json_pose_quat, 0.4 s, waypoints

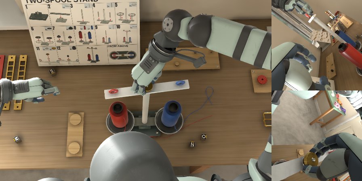R 372 0 1167, 0 0 -100, -64 77 0, 23, tips 13 21 104, 20 56 105, 5 56 105, -8 36 47. L 382 281 1072, 9 -41 -91, -19 89 -42, 23, tips 14 -14 91, 14 -64 91, 5 -36 62, -8 -34 55. Base. Camera 77 30 1935, 35 0 -94, -3 -100 -1
{"right": {"position": [0.372, 0.000, 1.167], "rotation": [0.000, 0.339, -0.941, -0.002], "gripper": 0.023, "thumb": [0.013, 0.021, 0.104], "index": [0.020, 0.056, 0.105], "middle": [0.005, 0.056, 0.105], "ring": [-0.008, 0.036, 0.047]}, "left": {"position": [0.382, 0.281, 1.072], "rotation": [0.023, -0.101, 0.971, -0.216], "gripper": 0.023, "thumb": [0.014, -0.014, 0.091], "index": [0.014, -0.064, 0.091], "middle": [0.005, -0.036, 0.062], "ring": [-0.008, -0.034, 0.055]}, "base": [0.000, 0.000, 0.000]}

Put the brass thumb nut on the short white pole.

{"right": {"position": [0.372, 0.000, 1.164], "gripper": 0.008, "thumb": [0.014, 0.034, 0.101], "index": [0.019, 0.048, 0.103], "middle": [0.005, 0.050, 0.103], "ring": [-0.008, 0.035, 0.047]}, "left": {"position": [0.382, 0.280, 1.072], "rotation": [0.020, -0.106, 0.971, -0.215], "gripper": 0.024, "thumb": [0.014, -0.014, 0.090], "index": [0.013, -0.064, 0.092]}}
